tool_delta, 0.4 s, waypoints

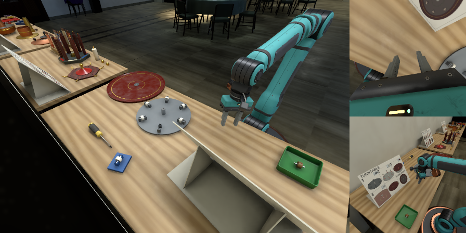R 221 489 500, -9 99 -10, -99 -10 -10, 46. Base. Camera 603, -1 67 74, 100 2 0

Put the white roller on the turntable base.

R460622511504491530500 B500500500
